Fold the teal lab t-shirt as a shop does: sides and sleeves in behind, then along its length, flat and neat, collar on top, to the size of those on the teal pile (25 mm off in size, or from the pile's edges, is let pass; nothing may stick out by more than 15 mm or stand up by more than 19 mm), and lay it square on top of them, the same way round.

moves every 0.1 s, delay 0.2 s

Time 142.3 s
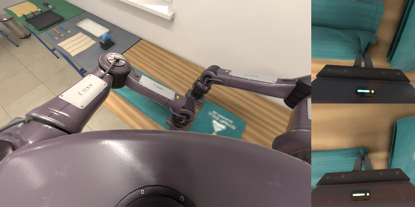C564 R563664328499600500579501439008e614561286 L531664287500600500579500439008e469564312

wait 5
R499503499
hold
hold
R499500499 L497501500
R499497500 L496498500500501500500
R498492501 L496493501
R496486502 L495487501
R495482502500501499500 L494483501
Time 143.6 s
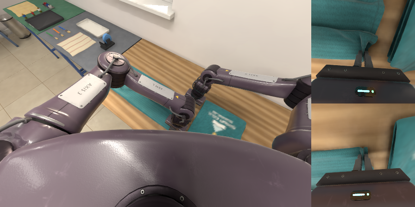C564 R563663328499600500579500439008e613561285 L530663287500600500579500438007e469563312

R495481502 L494481501
R494480503 L494480502
R494479504 L493480503
R494478505 L493479503
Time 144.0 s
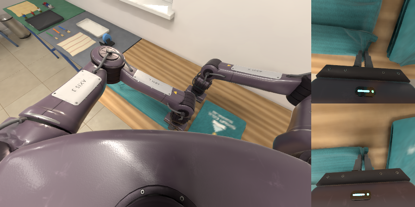C564 R561655329500600500579500438008e613558286 L528656288500600500579500438007e466560314

R494479504e496487507 L493479503e493484503
R493479504e494481508 L493480503e494478504
R492480504e493481508 L492480504e494475504
R492480505e493481508 L492480504e491479502
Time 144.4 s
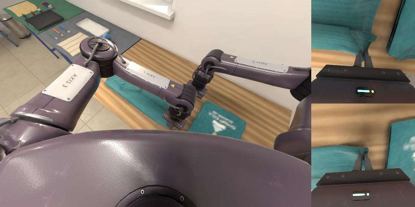C564 R559646332500600500579500438008e612554288 L525646290500600500579500438007e462554316

R492481505e492480508 L492481504e490484502
R490482505e491481508 L491482505e490482501
R490483506e490482508 L490483506e490477500
R489483506e488482508 L489484507e488481500
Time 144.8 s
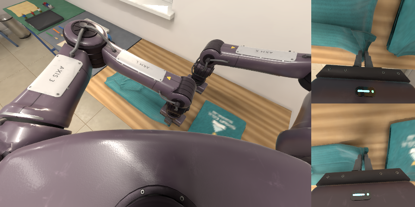C564 R555638334500600500579500438008e610545291 L522638292500600500579500438007e459545317

R488483507e487481508 L488484507e486486500
R487484508e486483508 L487485508e485483499
R487485509e486486508 L487485508e486477497
R487486509e485487508 L487486508e485481497
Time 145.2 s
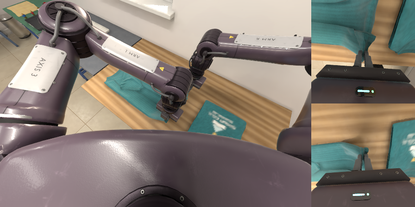C564 R551630338500600500579500438008e605536294 L517631295500600500579500438007e453536317

R486486508e483486508 L486487509
R487488508e485489507 L487489508
R489490507e488494506 L489491507
R492493505 L492493505
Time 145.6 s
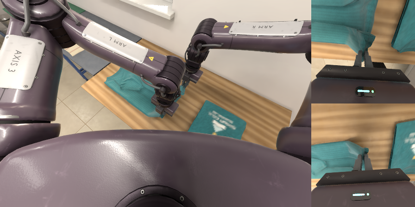C564 R545624342500600500579500438008e599530297 L512625300500600500579500438007e447528315

R494495503 L494495503
hold
hold
hold
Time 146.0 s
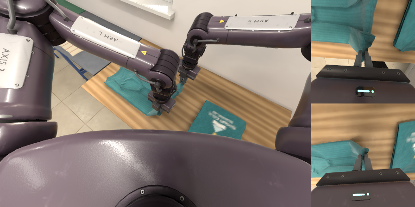C564 R542622344500600500579499438008e596528299 L509622302500600500579500438007e442526315

hold
hold
hold
hold
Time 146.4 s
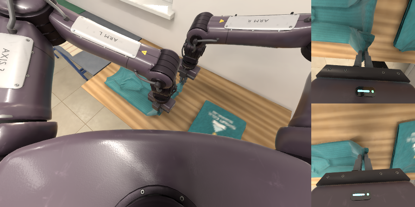C564 R543622344500600500578500438008e595528299 L509622302500600500579500438007e442526315

hold
hold
hold
hold
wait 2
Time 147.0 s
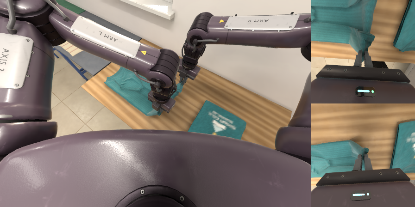C564 R543622344500600500578500438008e595528299 L509622302500600500579500438007e442526315

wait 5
B503504500
B508511500
L498500500 B513520500
B519528500
B524535501
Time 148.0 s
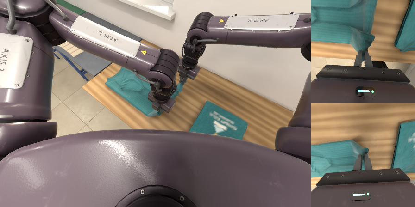C564 R542622345500600500578500438008e595528300 L508622303499600500579501438007e442526315

B528541501
B531545500
B534549500
B536553501
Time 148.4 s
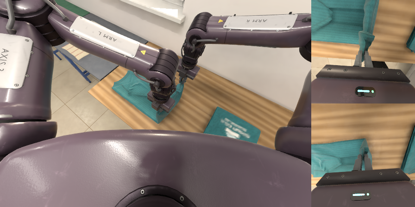C564 R542622345500600500578499438008e597528298 L509623302500600500579500438007e444526313

B537555501
B538555500
B537554500
B536553501
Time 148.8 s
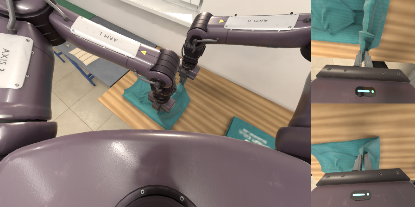C564 R542622345500600500578500438008e598528297 L509623302500600500579500438007e445526313

B534550501
B531546500
B528541500
B524535500
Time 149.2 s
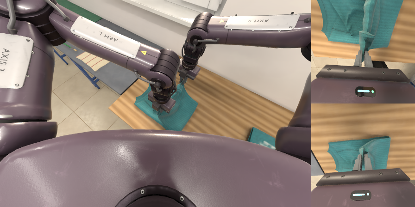C564 R543622344501600500578499438008e598528297 L509623302500600500579500438007e445526312

B519528501
B514521500
B509513500
hold
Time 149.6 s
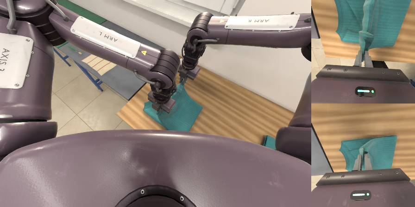C564 R543622344501600500578499438008e598528297 L509623302500600500579500438007e444526313

hold
hold
hold
hold
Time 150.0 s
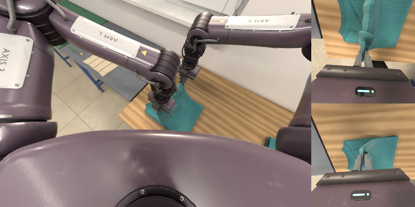C564 R543622344501600500578500438008e596528299 L509622302500600500579500438007e442526315

hold
hold
hold
hold
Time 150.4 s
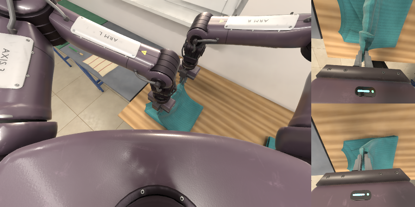C564 R543622344500600500578499438008e595528299 L509623302500600500579500438007e442526315

hold
hold
R498502500 L498502500
R497504501499500499500 L497504501499500499500
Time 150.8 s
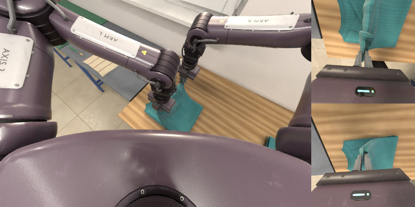C564 R543622344500600500578500438008e595528299 L509622302500600500579500438007e442526315

R495507502 L495507502
R493510503499500498500 L493510504499500498500
R493513504499500498500 L493513504499500497500
R492514504499500498500 L492515505498500497500
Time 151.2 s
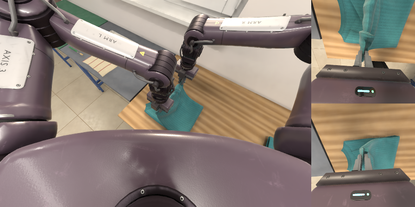C564 R541625346501600499578498438008e593529301 L508625303501600499579499438007e441528315

R492515505498500497500 L492515505498500498500
R492515505498500497500 L492515505499500498500
R492515505499500498500 L492515505499500497500
R493515505499500498500 L492515505498500497500
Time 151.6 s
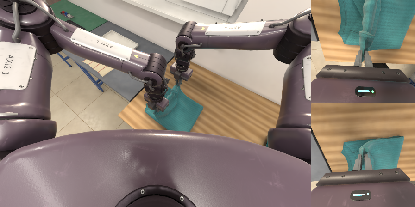C564 R538632348505600496578493438008e586532305 L505632306504600496579494438007e435532315

R493515505498500497500 L492515505498500497500
R492515505498500497500 L492515505498500497500e491508498
R492516505498500498500 L492516505498500497500
R492515505499500498500 L493515506498500497500
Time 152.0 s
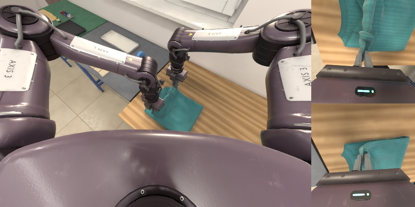C564 R535639351509599493578488438008e578537308 L501639308509599493578489439007e430537315

R492515505499500497500 L493515506498500498500
R492515505498500497500 L492515504498500498500
R493516505498500498500 L492515505499500497500
R493515505499500498500 L492516505499500497500
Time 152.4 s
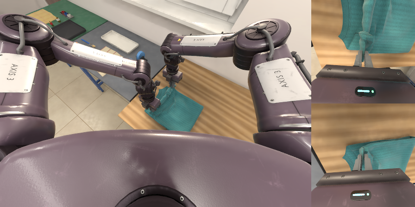C564 R532646354513599490577483439008e568542311 L498646311512599490578484439007e426540314

R494515505499500497500 L493515506498500497500
R493515504498500498500 L493514505
R494513504499500498500 L494513505499500498500
R496510503499500498500 L495511504499500498500e498505499
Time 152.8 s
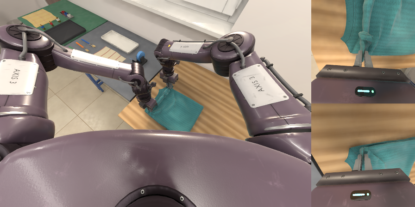C564 R529653357517598487577479439008e556549311 L495653314517598487577479439007e421545313

R497507502 L496508502499500498500e499503500
R498505500500500499500 L498504501
R499502499 L499502500
hold
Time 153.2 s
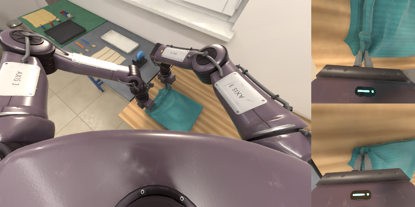C564 R526658359518597485576476440008e545557309 L493658316519597485576476440007e420548312

hold
hold
R502499497
hold
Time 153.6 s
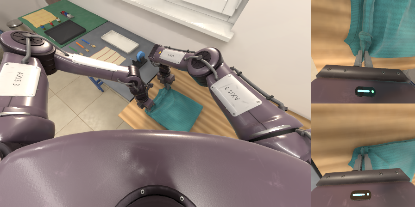C564 R526658359519597485576476440008e542558308 L493658316519597485576476440007e420548312

L502499499
hold
hold
hold
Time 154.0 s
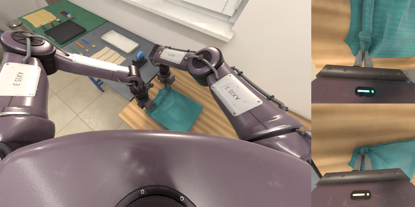C564 R526658359519597485576476440008e543558309 L493658316519597485576476440007e420548312

R501499497500500500510 L500499499500500500511
R501499498500500500524 L500499500500500500525
R500499499 L498499501
R499499499500500500536 L496500502500500500537
R497499500501500501500 L495500503501500501500
R495499502502500503500 L494499504502500503500
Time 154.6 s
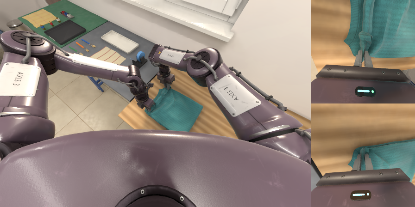C564 R526658359519597485576476440018e541559308 L492658317519597485576476440011e419548312

R494499503502500503500 L493499505502500503500
R493499504502499503500 L492500506502500503500
R491500505503499503500 L490501508502500503500
R490501506503500503500 L489501508502500503500
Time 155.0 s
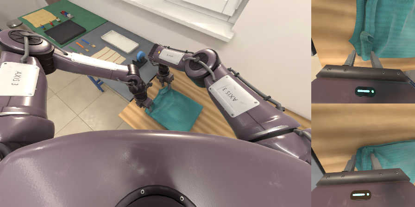C564 R523659361516598487576479439044e540559308 L490658319516598487577479439044e419547312

R490502506502501503500e484510493 L489502508502500503500
R489501506502500503500 L489502508503500503500
R490499506503500503500 L489501507503500503500
R491499504503500503500e497502498 L490500506502500503500
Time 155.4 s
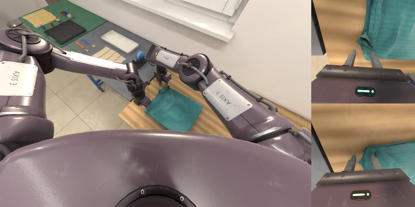C564 R518660365512599490577484439044e536562306 L485659323512599490577484439044e419546312

R493498503502500503500e501498500 L492499506502500503500
R496496503502500503500e503496502 L494496505502500503500
R498489501502500503500 L496489503502500503500
R499482500503500503500e506494504 L498482501502500503500e503486501
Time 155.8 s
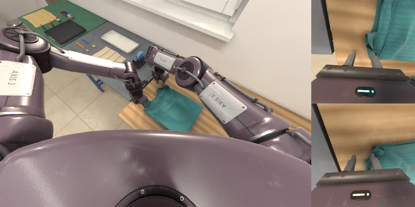C564 R514660369508599494578490438044e534562305 L480659326508599494578490438044e418545312

R503477496503500503500e529476513 L502477498502500503500
R508475491502500503500e544465516 L506474495503500503500
R513473489502500503500 L511476491502500503500
R514478488502500503500 L513480490502500503500
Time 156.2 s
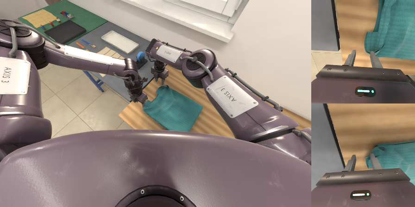C564 R512654370504600497579495438044e542556308 L479653327504600497578495438044e419541312

R509488491 L509489492501500502500
hold
hold
L499500500500500500500
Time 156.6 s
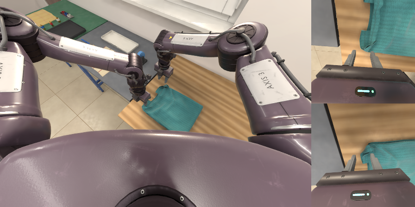C564 R516644366500600501579500438044e558544311 L483644324500600500578500438044e421536313

R501499498
hold
hold
L501499498
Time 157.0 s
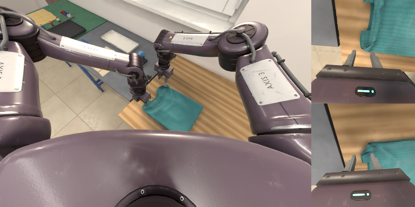C564 R517644366500600500579500438044e559544311 L483644324500600500578500438044e422536312

L501499499
hold
hold
hold
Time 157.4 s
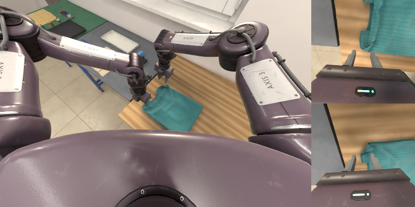C564 R517644366500600500579500438044e558544311 L483644324500600500578500438044e422536312

R502500494500500500497 L505499499500500500497
R503500489 L510500499
R505501485 L516501499e517501506
R507502482 L519503499
R507504480500501501487 L521505498500500500487
